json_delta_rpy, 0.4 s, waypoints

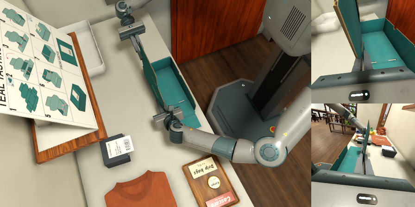R 662 -220 992, -2 94 -34, 100 3 1, 6. L 660 -31 845, 0 -87 -50, -100 0 0, 7. Base. Camera 805 488 1887, -11 -45 -89, -93 36 -7

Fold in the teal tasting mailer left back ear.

{"right": {"position": {"x": 0.1, "y": -0.2, "z": -3.8}, "rotation": {"roll": -0.6, "pitch": 0.2, "yaw": -0.3}, "grip": 0.00}, "left": {"position": {"x": 1.2, "y": -0.5, "z": -0.1}, "rotation": {"roll": 0.0, "pitch": 0.1, "yaw": 1.1}, "grip": 0.19}}
